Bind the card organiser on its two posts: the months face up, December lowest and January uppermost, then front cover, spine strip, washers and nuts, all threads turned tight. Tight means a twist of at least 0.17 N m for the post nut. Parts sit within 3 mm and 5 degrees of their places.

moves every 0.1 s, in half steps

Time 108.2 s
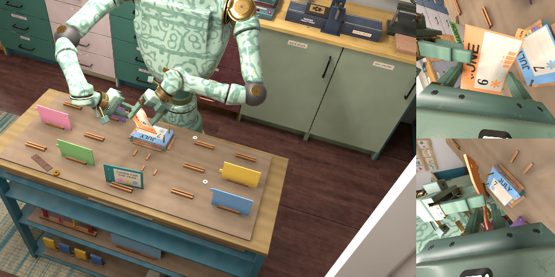C546 R446742513568564535443576470024e382696560 L453748510440575472567566533094e558711516

R490492496
R479482492
R465476492497498501500
R456478499492494505500
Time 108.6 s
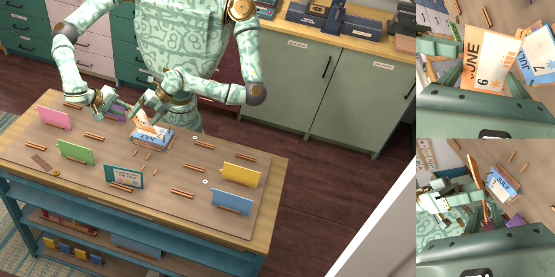C546 R441738512567566535443576468024e381694560 L453748510440575472567566533094e558711516

R454496521485484512500 L502506504505494496500
R455516545478474520512 L505514510510486492500
R452534569470468526500 L507522519517478485500
R445544584464460532500 L511532528525468478500
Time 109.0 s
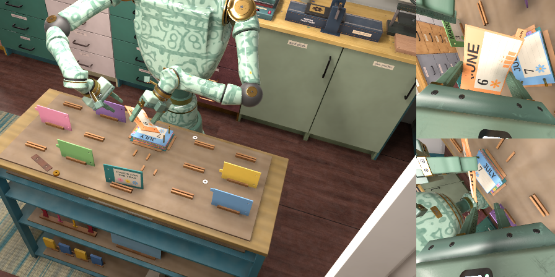C546 R430742523548582532441557443036e372691568 L454752512451583473567556549094e555712516

R438548591460456534500 L515540533531458472500
R436550595459454536500 L516546538535452467500
R439548590461456537500 L517548541536452466500
R445542584463458533500 L517548541537452467500
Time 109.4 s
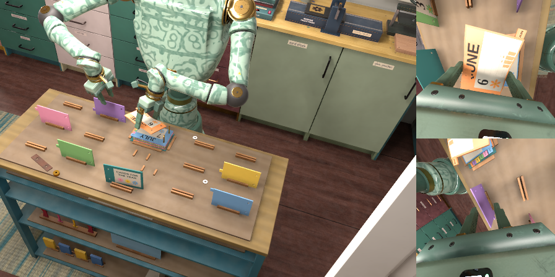C546 R417752543515598514455520413036e361692586 L458762521480597485554524581094e542715517

R455534569470466526500 L514544537533456469500
R465526552477474521500 L512540533529462473500
R481516531487484513500 L509532524519474481500
R492508514493492507500 L505524515511484490500
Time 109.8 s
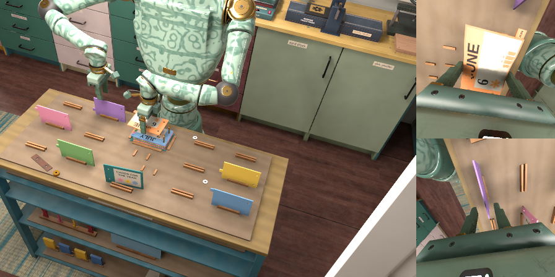C546 R410756553501600500469501405036e357692600 L460769527500600501534500594094e533715518

R497504505 L503514507505492496500
L502508501503498499500
hold
hold
hold
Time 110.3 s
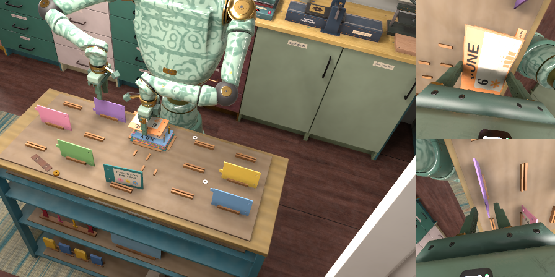C546 R410757553500600500469500405036e357692600 L460771527501600503532497595094e533716519

hold
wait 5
R502516501 L506504499
R503530499 L514504497
R503542499 L520506494
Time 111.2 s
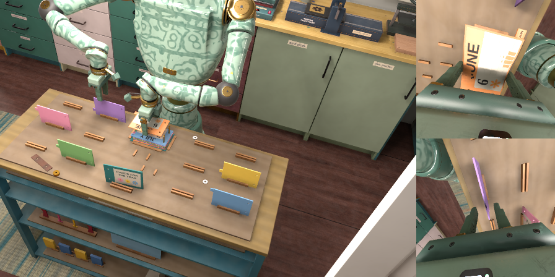C546 R410760553500600500469500405036e357694600 L462771527501600503532497595094e534716519

R503544499 L524506491498502499500
R502536501 L518506494
R500522500500500500464 L508508498500500500500
R502512501 L502510501
